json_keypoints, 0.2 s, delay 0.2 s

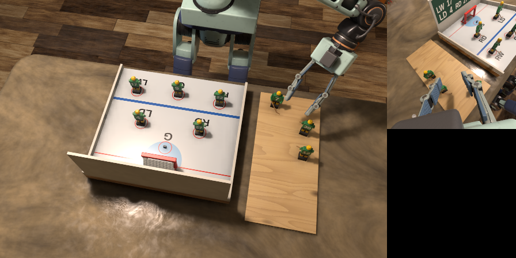R 412 328 141, 52 -33 -78, -53 -85 1, 61. Camera 970 152 992, -43 -12 -90, -21 98 -3
{"arm": {"points": [348.8, 368.4, 234.7, 432.9, 362.5, 140.3, 390.5, 294.0, 141.1]}}

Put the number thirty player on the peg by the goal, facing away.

{"arm": {"points": [339.7, 395.9, 216.7, 424.2, 415.2, 124.4, 404.1, 337.1, 124.9]}}
